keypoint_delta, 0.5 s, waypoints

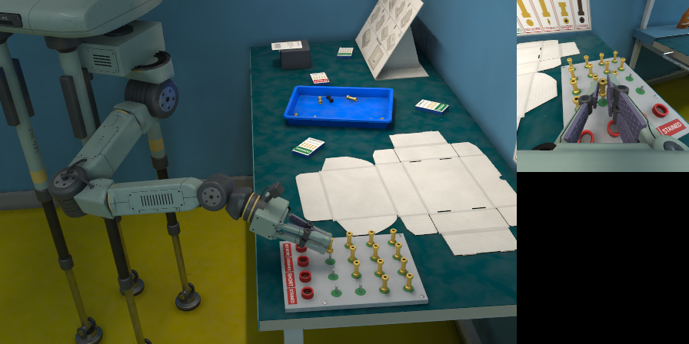R 83 769 955, 89 34 -30, -32 0 -95, 13. Base. Camera 839, -3 53 85, 100 7 0

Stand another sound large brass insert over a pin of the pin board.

R500509500498500496502501505
